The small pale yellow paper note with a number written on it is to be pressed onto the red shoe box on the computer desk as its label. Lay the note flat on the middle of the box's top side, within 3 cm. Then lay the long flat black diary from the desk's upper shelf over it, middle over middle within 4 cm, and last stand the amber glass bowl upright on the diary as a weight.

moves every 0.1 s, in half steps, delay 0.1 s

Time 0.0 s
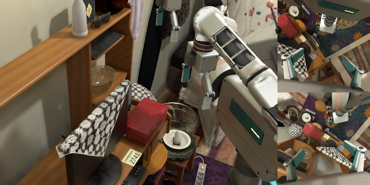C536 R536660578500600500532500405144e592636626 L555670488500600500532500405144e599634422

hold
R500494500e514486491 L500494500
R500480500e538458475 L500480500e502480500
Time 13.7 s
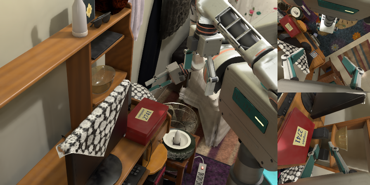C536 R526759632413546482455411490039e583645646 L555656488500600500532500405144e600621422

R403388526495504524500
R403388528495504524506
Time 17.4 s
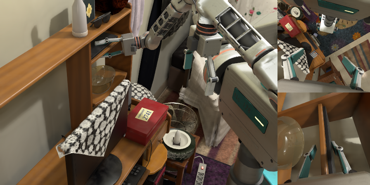C536 R462719642402517485484401497062e571639636 L555656488500600500532500405144e600621422

hold
hold
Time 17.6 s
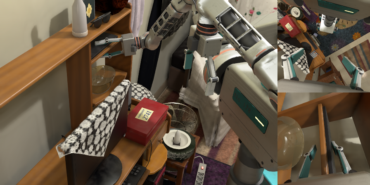C536 R462719642403517485483401497061e571638636 L555656488500600500532500405144e600621422

hold
hold
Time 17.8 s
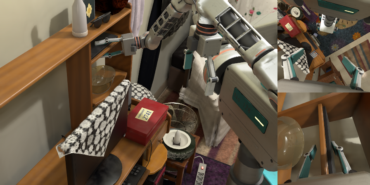C536 R462718642403517485483401497061e571638636 L555656488500600500532500405144e600621422

hold
R502504498
R507506497
R516508491
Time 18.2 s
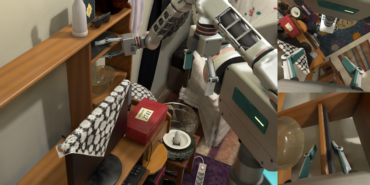C536 R462718642403517485483401497062e571638636 L555656488500600500532500405144e600621422

R529508485
R545506478
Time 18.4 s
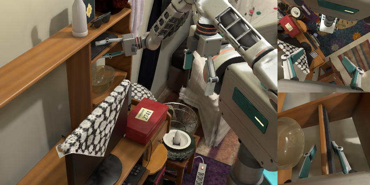C536 R464719641402517485484401497062e572638636 L555656488500600500532500405144e600621422

R554506474
R556506472
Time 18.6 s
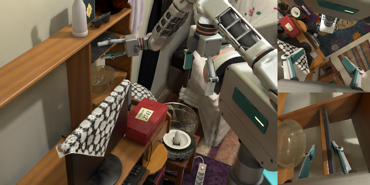C536 R468719639402516486484401497062e575636636 L555656488500600500532500405144e600621422

R552504474
R543490476499500504500
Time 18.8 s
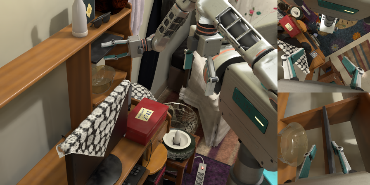C536 R472719637402516486484401498062e577635635 L555656488500600500532500405144e600621422

R537476479498500512485
R530464481497498518500
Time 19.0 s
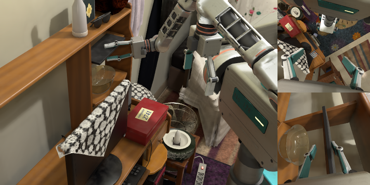C536 R475717635402514486486401498061e579634635 L555656488500600500532500405144e600621422

R523464486498498520476e528504514
R516474491
